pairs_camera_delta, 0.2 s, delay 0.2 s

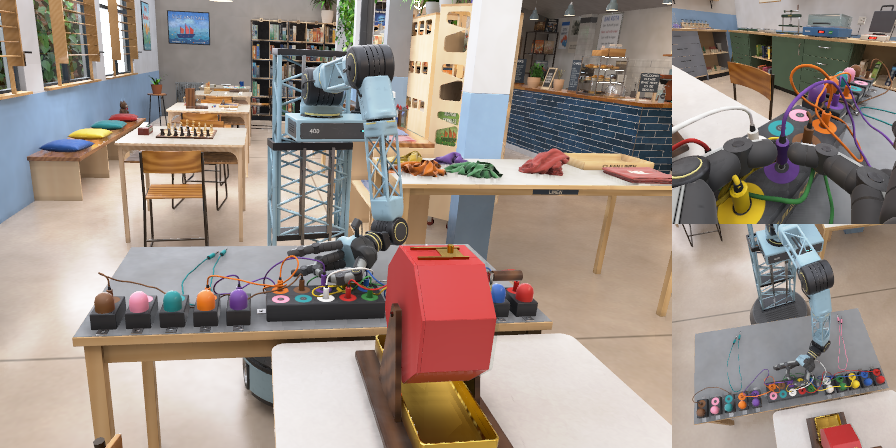R -30 134 1331, -66 41 -63, -74 -23 63, 9, tips 0 -19 158, 30 116 164, 0 14 159, -30 117 163. Base. Camera 614, 4 -95 -31

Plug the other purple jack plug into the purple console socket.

position x=-1 y=-13 z=-11 rotation rx=+1.8 ry=-0.6 rz=-0.1 grip=+8 thumb thumb_x=+0 thumb_y=-2 thumb_z=+0 index index_x=+0 index_y=+8 index_z=-6 middle middle_x=+0 middle_y=+6 middle_z=+1 ring ring_x=+0 ring_y=+8 ring_z=-6 | base forward=+0 left=+0 turn_left=+0.0
